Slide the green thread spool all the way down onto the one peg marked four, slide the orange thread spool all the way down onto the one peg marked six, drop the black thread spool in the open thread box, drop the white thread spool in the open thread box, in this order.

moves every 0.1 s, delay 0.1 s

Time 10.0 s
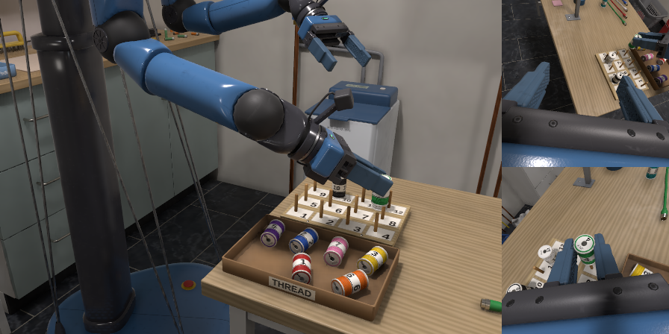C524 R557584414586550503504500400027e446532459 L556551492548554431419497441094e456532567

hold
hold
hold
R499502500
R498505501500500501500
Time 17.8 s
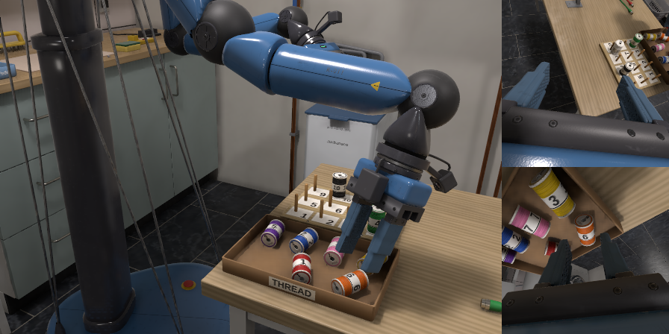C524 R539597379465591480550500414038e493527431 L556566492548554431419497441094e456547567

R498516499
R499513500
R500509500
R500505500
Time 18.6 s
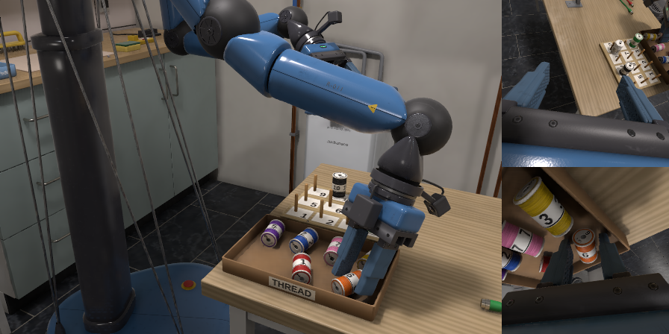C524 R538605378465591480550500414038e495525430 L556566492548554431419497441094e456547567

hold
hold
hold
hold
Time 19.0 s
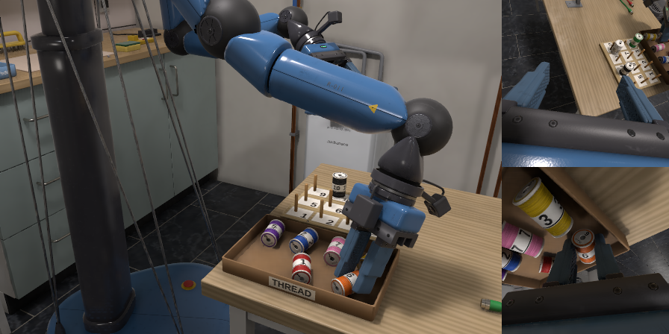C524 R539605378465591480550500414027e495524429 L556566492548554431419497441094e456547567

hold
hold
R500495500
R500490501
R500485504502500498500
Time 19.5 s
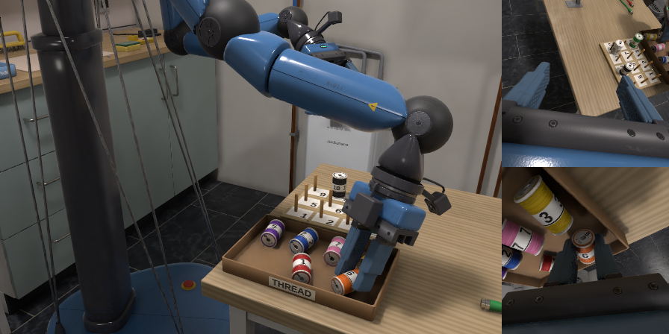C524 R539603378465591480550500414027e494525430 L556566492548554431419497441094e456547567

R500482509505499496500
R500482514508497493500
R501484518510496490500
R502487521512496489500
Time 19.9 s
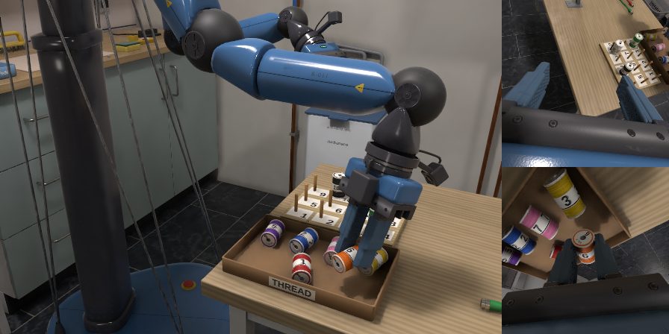C524 R539595384476596489554503416027e486532434 L556566492548554431419497441094e456547567

R502489523513495488500
R501491523513495488500
R501491523513495488500
R502492523513495488500
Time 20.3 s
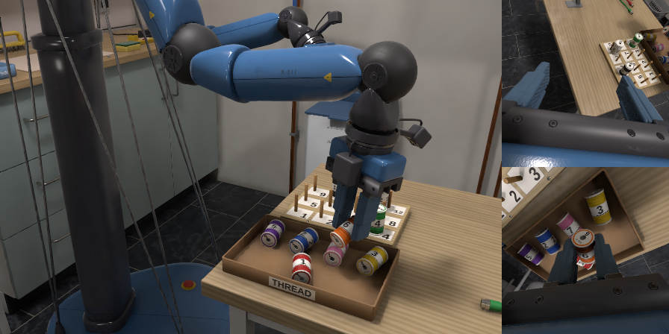C524 R540591394494600507561509422027e478537436 L556566492548554431419497441094e456547567

R502493522513495488500
R501493523513495488500
R501493523513496488500
R502494523513496488500
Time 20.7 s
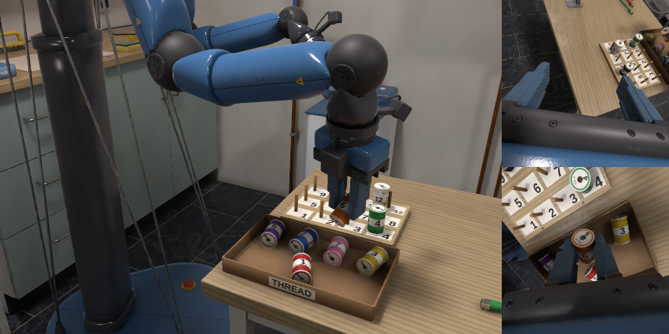C524 R540587404511596526569511428027e472540439 L556566492548554431419497441094e456547567

R501494523513495488500
R501494522513495488500
R501494522513495488500
R501494522512495488500
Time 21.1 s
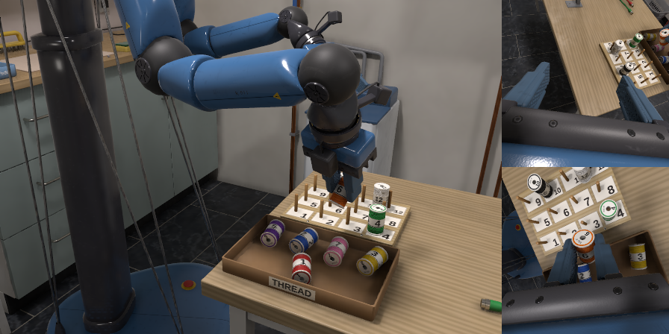C524 R541585414525585546576511436027e467542440 L556566492548554431419497441094e456547567

R500496523512495488500
R500496523513496487500
R500497522513496488500
R500498522513495488500
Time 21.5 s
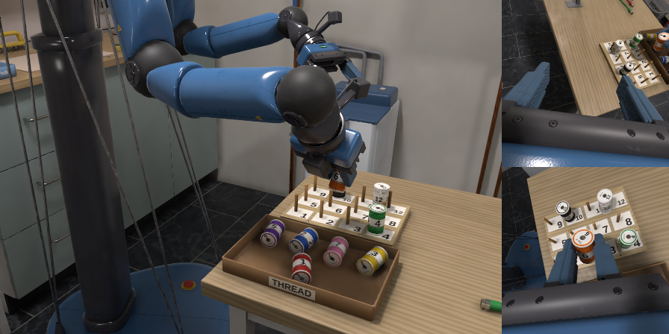C524 R541583424536569563582508444027e462544443 L556566492548554431419497441094e456547567

R499499522513495488500
R499501521512495488500
R500502520511495489500
R499506516509497491500
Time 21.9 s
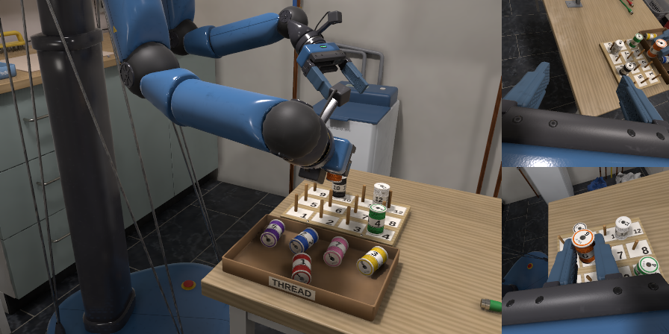C524 R541583433541551575587503450027e460544444 L556566492548554431419497441094e456547567

R499509511507498494500
R499508506504498497500
R500506503
R500504501500500499500
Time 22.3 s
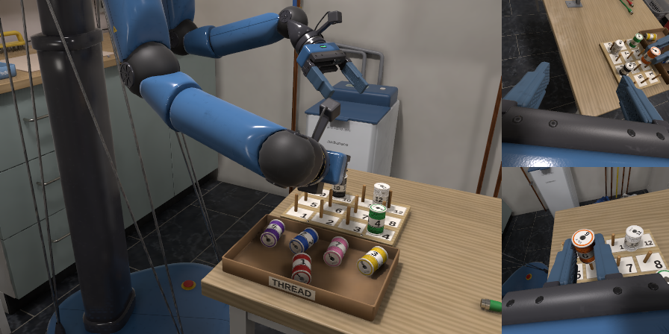C524 R540587437542541581589501454027e460544444 L556566492548554431419497441094e456547567

hold
hold
hold
R500502500
R500504500
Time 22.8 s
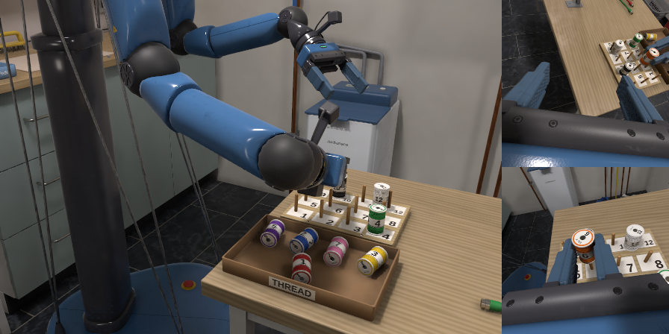C524 R540587437543541581588500453027e460544444 L556566492548554431419497441094e456547567

R500505500
R500505500
R499505500
R499505500
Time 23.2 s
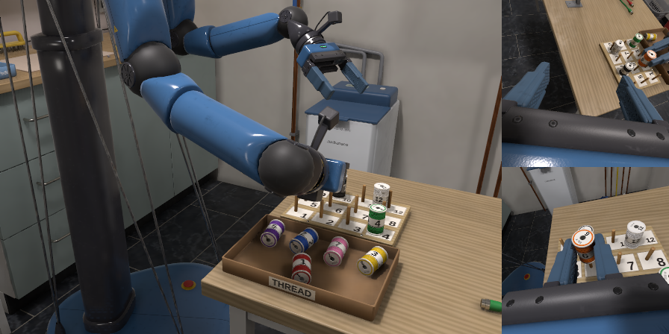C524 R540590437542541581589500454027e461544444 L556566492548554431419497441094e456547567

R500505500
R500505500
R500503500
hold
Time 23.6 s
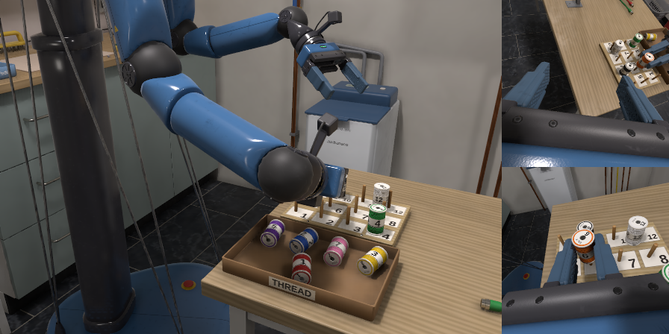C524 R540592437542541581589500453027e461544443 L556566492548554431419497441094e456547567

hold
hold
R500505500
R500511500
R500513500
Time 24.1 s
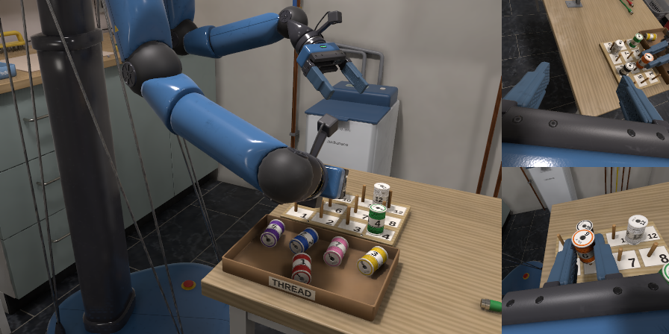C524 R540593437543541581588500453027e462544443 L556566492548554431419497441094e456547567

R499512500
R500509500
R500506500500500500515
R500503500500500501505
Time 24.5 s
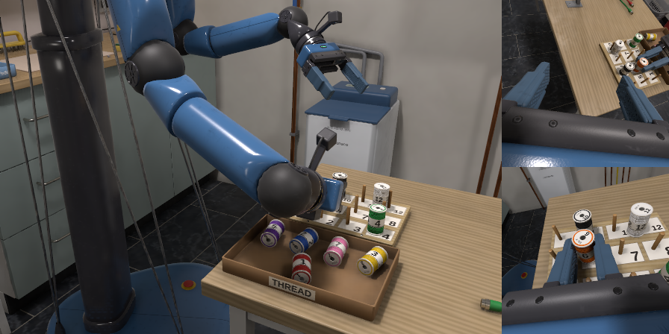C524 R540598437543541581588500453027e463543441 L556566492548554431419497441094e456547567

hold
hold
hold
hold
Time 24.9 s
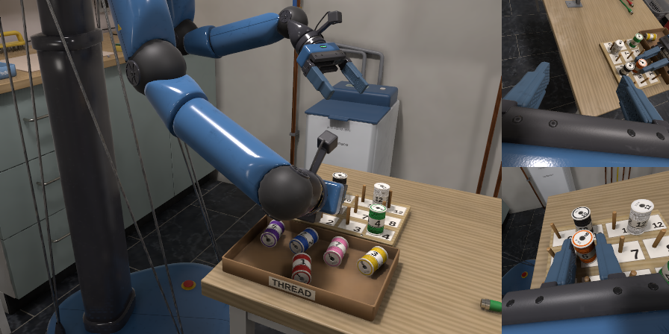C524 R540599437542541581588501453032e464543441 L556566492548554431419497441094e456547567

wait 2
R500495500
R500488500
R500480501499500500500
R500475501499501501500
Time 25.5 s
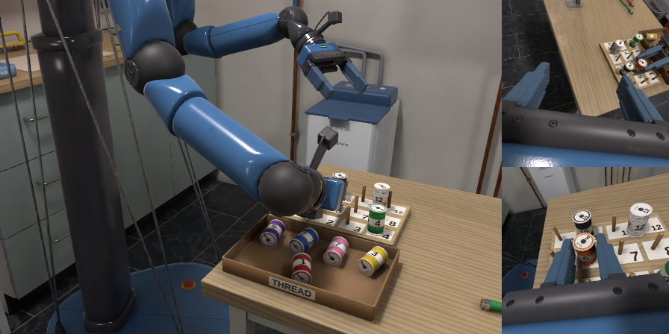C524 R540596437542541581588501453032e462544443 L556566492548554431419497441094e456547567

R501478503497503503500
R503484504495506505500
R504491506492509508500
R505497507491511510500
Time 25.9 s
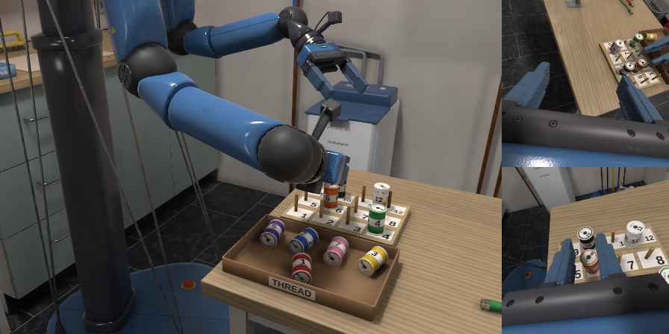C524 R541588438544547576586502449032e458545447 L556566492548554431419497441094e456547567

R505500507490511510500
R505500506490511511515
R504500506490512511500
R504501507489512511500
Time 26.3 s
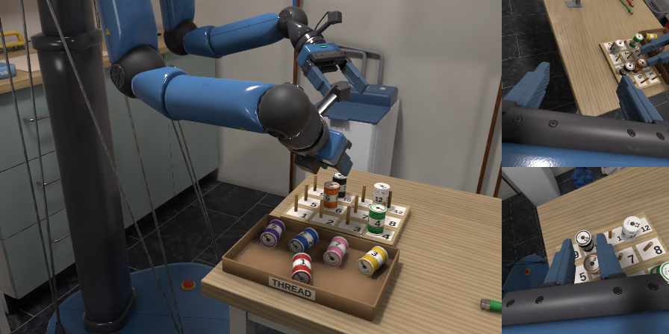C524 R544587441546567557574507433032e451547456 L556566492548554431419497441094e456547567

R504501507489511511500
R504501507490511511500
R504501506490512511500
R503501506490512511500
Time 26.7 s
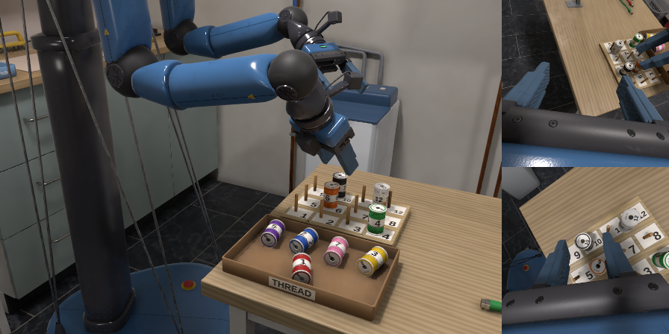C524 R545588444542583537559506420047e450547458 L556566492548554431419497441094e456547567

R502501506490511510500
R502501506491509509500
R502500504493507507500
R501499502495505504500
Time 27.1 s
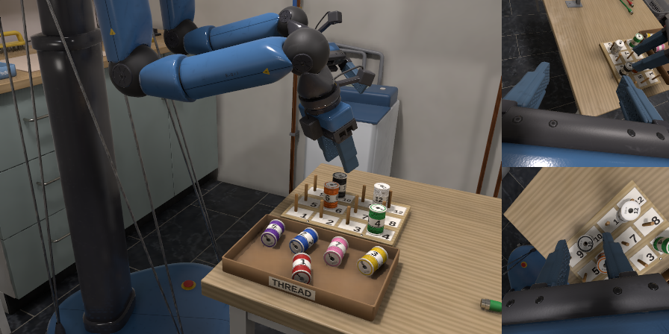C524 R546588447534592520546502411047e451547459 L556566492548554431419497441094e456547567

R500500501498502502500
hold
R500500500
hold
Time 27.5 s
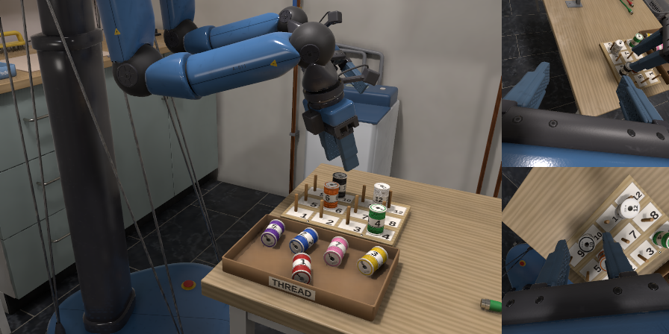C524 R546588447531594514542500409047e452547459 L556566492548554431419497441094e456547567

R500500500500500500495
R500504501
R500509501
R500514500
R500517500
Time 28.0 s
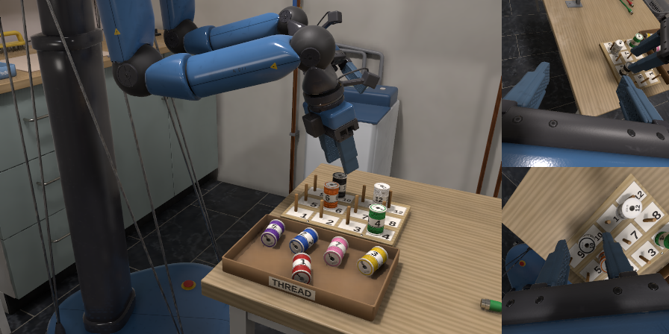C524 R547590447531594514542500409042e452547459 L556566492548554431419497441094e456547567

R500516500
R500514500
R500510500
R500505500
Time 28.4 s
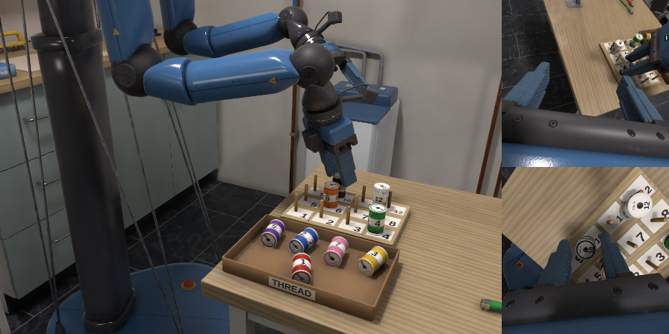C524 R547598447531594514542500409042e451547459 L556566492548554431419497441094e456547567

hold
R499500500
R499500500500500500460
R500500500500500500460
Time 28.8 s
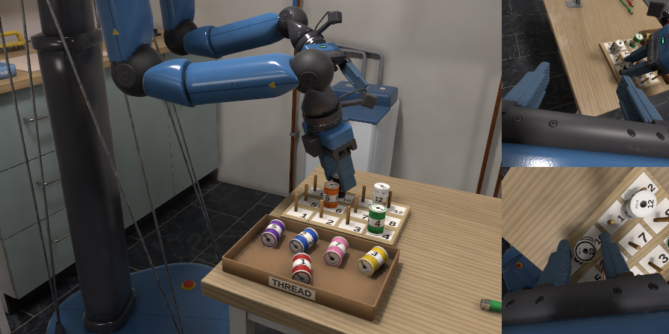C524 R547599447531594514543500409042e451547459 L556566492548554431419497441094e456547567

R500500500500500500460
hold
R500500500500500500467
hold
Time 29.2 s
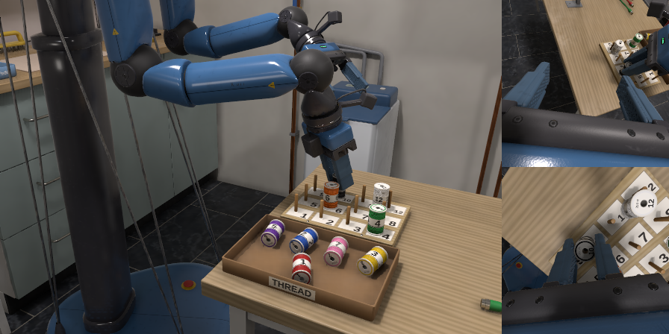C524 R547599447531594514543500409027e451547459 L556566492548554431419497441094e456547567

hold
hold
R500495500
R500490500
R500483500
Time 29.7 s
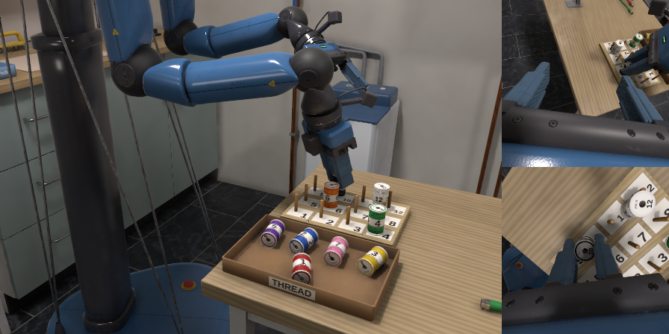C524 R547597447531594514542500409027e451547459 L556566492548554431419497441094e456547567

R500477500
R499473499500501500500
R498472497500502500500
R493475488500505501500
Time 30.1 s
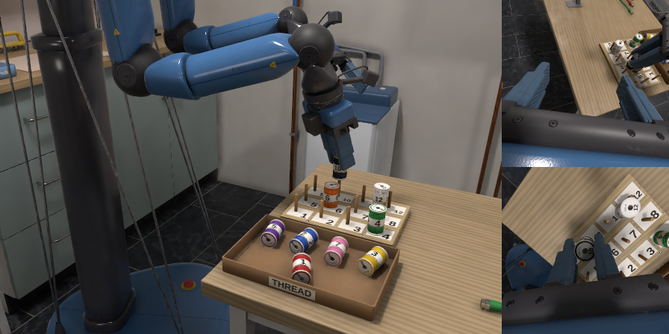C524 R546587447532594514541499409027e452547459 L556566492548554431419497441094e456547567

R487480479500509501500
R481488469501514500500
R476494461500518500500 L500499500
R474500458499519500500
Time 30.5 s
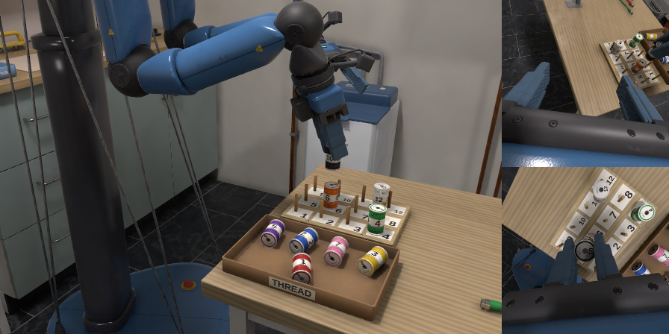C524 R538579434533594508522500402027e448547459 L556566492548554431419497441094e456547567

R473505457499519500500
R473509457500519500500
R473512457500520500500
R473515457499520501500
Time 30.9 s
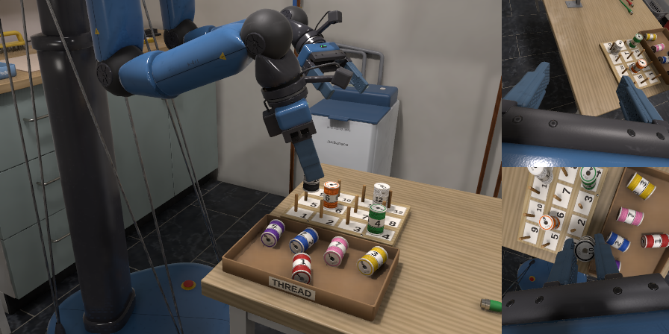C524 R528582417535594500497501400027e444547461 L556566492548554431419497441094e456547567

R474519457499519501500
R475523460499517500500
R478526465499515500500
R484525476499511501500
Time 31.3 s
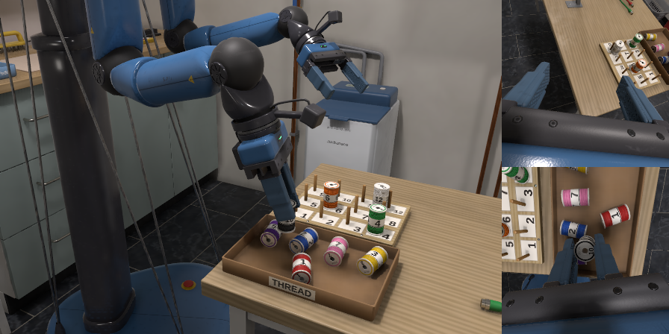C524 R516593397533594489467501406027e443547462 L556566492548554431419497441094e456547567

R491522485499507501500
R496517493
R499510498500501500515
R500505500500501500510
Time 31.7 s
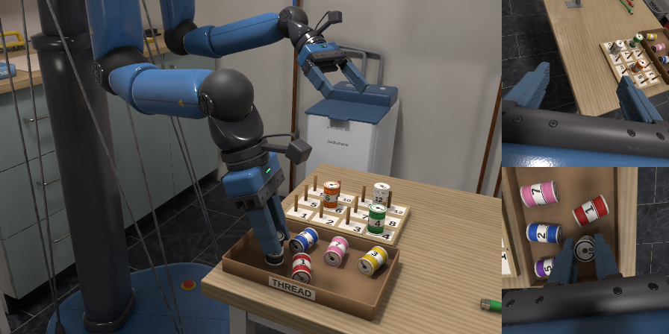C524 R513600393531594487461500408027e443547462 L556566492548554431419497441094e456547567

hold
hold
hold
hold
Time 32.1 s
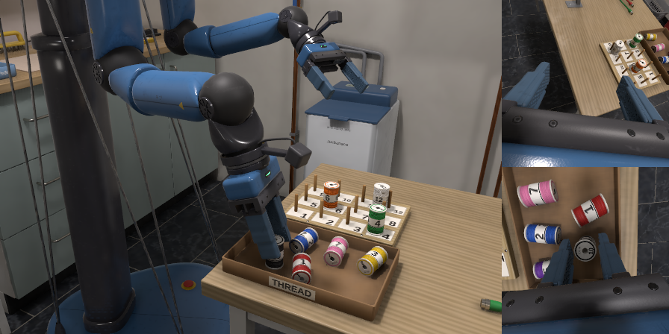C524 R513600393531594487460500408037e443547462 L556566492548554431419497441094e456547567

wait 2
R500495500
R500490500
R501482501
R503477503500499500500
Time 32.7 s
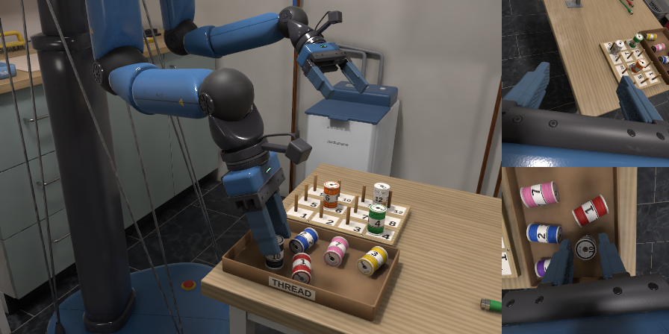C524 R513598393531594486460500408037e443547462 L556566492548554431419497441094e456547567

R509478508500497500500
R518482515500495500500
R528489523500493500500
R535496529500491500500
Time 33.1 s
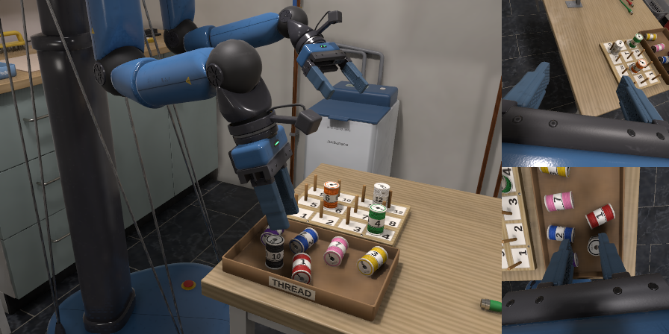C524 R519588398532594488466499406037e445547460 L556566492548554431419497441094e456547567

R539499532500490500500
R540500533501490499510
R540500533501490499500
R540500533500489500500
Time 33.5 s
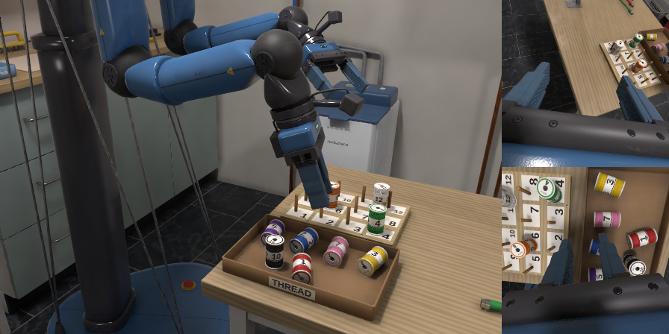C524 R536588413533594493480500402037e451547457 L556566492548554431419497441094e456547567

R540499533500489500500
R540499533501490499500
R537500531501491499500
R533500528501491499500
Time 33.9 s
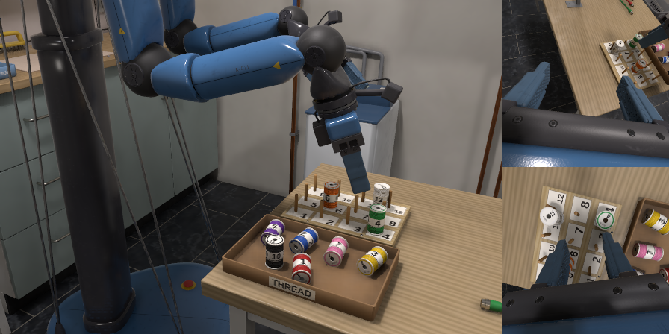C524 R552588425534594497494499400047e458546455 L556566492548554431419497441094e456547567

R525500521500493500500
R515500513500496500500
R507499506
hold
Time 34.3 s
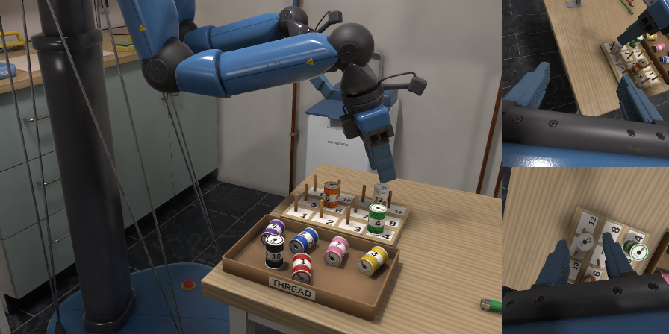C524 R563588435534594501504499400047e467544455 L556566492548554431419497441094e456547567

hold
hold
R500504499500500500495
R501510499
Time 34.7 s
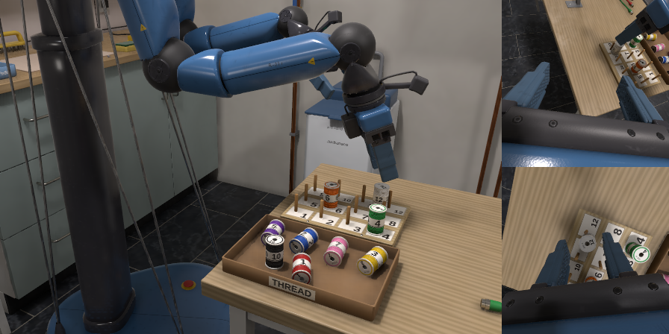C524 R563588435534594501504500400047e467544455 L556566492548554431419497441094e456547567

R501514499
R500516500
R499517500
R500515500
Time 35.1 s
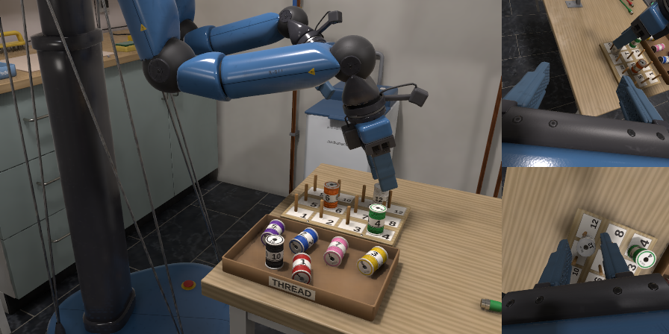C524 R564595435534594501504500400042e467544455 L556566492548554431419497441094e456547567

R500509500
R500505500
hold
hold
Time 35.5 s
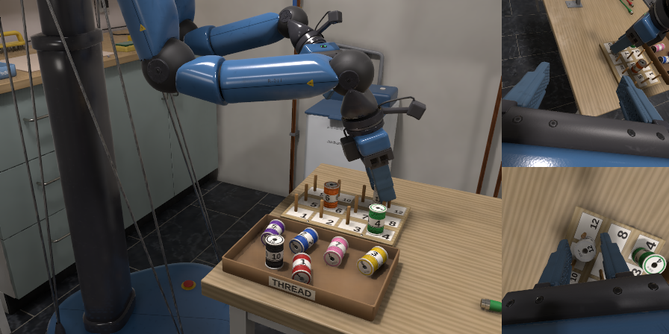C524 R564599435534594501504500400042e467544455 L556566492548554431419497441094e456547567

R500500500500499500460
R500500500500499500460
R500500500500500500460
hold
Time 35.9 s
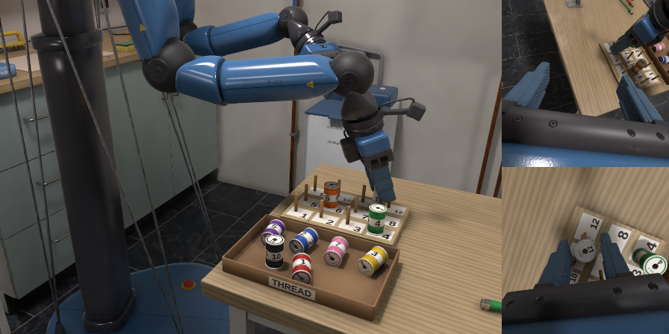C524 R564599435534594502505500400042e467544455 L556566492548554431419497441094e456547567

hold
R499500500500500500473
hold
hold
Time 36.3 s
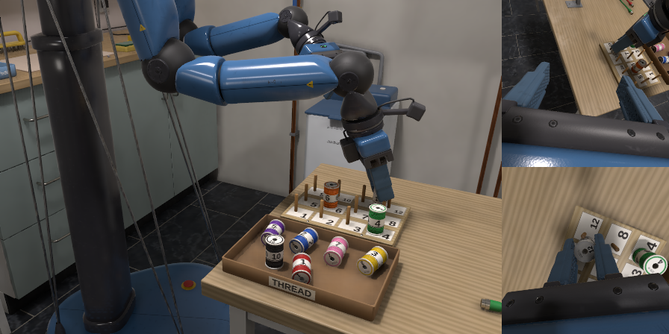C524 R564599435534594501505500400027e467544455 L556566492548554431419497441094e456547567

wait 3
R500495500
R500488500
R500480499
R498474496500501500500
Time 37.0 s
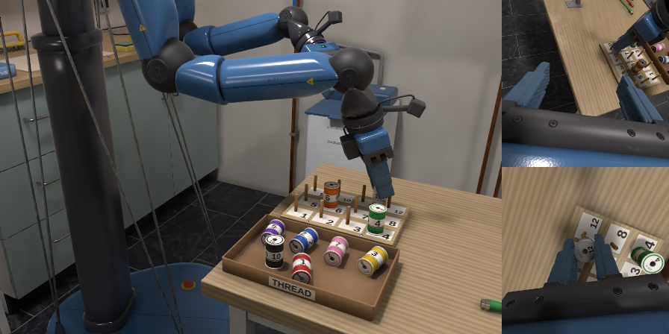C524 R564595435534594501505500400027e467544455 L556566492548554431419497441094e456547567

R494473487500503500500
R489477477500505500500
R483485466501508500500
R479493457500510500500
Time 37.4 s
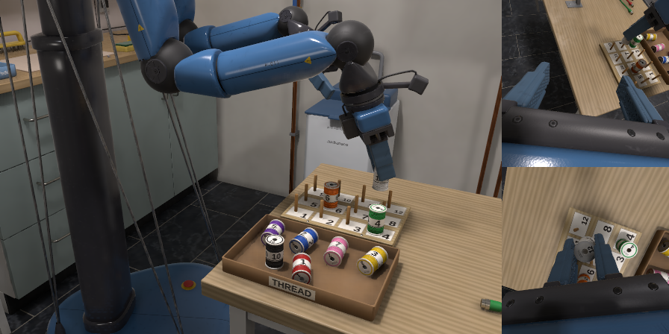C524 R561586429534594500500500400027e466544454 L556566492548554431419497441094e456547567

R477499453500510500500
R476502452500510500500
R476505452499511500500
R477508453499511501500
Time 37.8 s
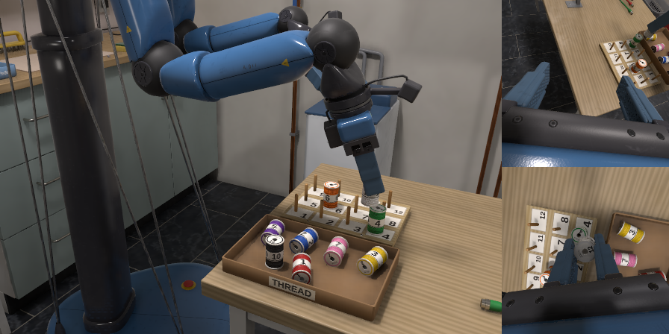C524 R550585406534594495483501401027e462545449 L556566492548554431419497441094e456547567

R477511453500510501500
R478514456500510500500
R482518464499508500500
R487521473499506500500
